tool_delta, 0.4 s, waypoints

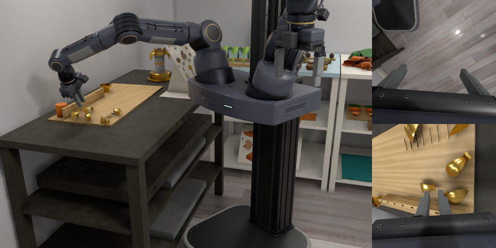R -456 505 1629, 17 89 43, -34 46 -82, 16. L 270 253 981, 0 100 0, 54 0 -84, 110. Base. Camera 581, -1 35 94, 100 3 0

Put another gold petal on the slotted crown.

R501500539500499498500 L500500500500500500500 B500500500
